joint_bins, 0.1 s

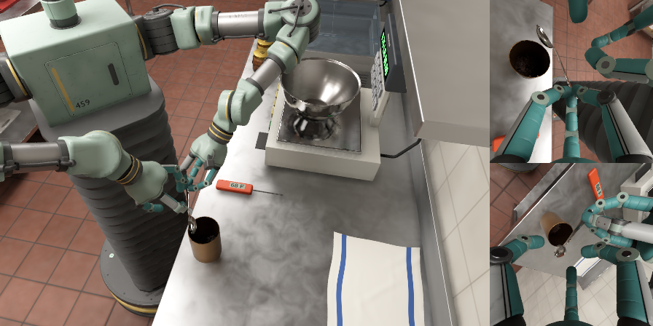R joints 114 19 -120 122 -105 38 -151, 414 49 237, 11 48 -87, 38 79 49, 53, tips 0 -53 142, 22 12 137, -22 13 137. L joints 107 53 -125 134 -95 33 -34, 364 101 202, 3 -64 -77, -13 -77 63, 0, tips 0 9 146, 4 -4 145, -6 -3 146. Torso joints 498. Camera 896 -75 912, -55 36 -76, 55 84 0

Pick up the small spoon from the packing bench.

127 129 128 128 127 127 130 103 128 126 128 128 128 128 128 128 128 129 134 129 129 135 129 121 29 128 128 128 128 128 128 128 128 128 128
